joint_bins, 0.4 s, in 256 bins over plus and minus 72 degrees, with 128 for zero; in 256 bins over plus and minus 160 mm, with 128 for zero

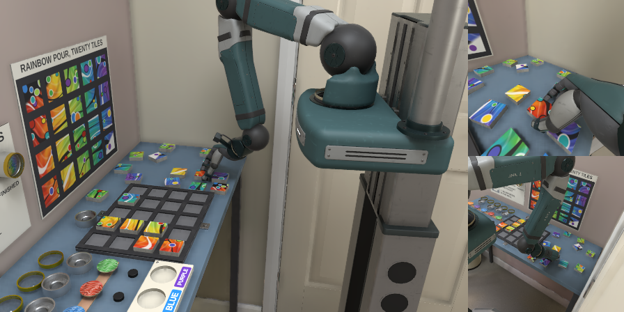R joints 39 70 130 -70 51, 405 -234 18, 58 13 -81, 22 -98 0, 29, tips 15 16 124, 15 78 126, 7 44 74. Torso joints 778. Base. Camera 227 899 593, 7 -91 -41, -100 -9 2

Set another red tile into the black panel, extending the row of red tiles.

127 122 128 140 114 32 129 135 127 129 122 127 128 128 125 128 128 128 128
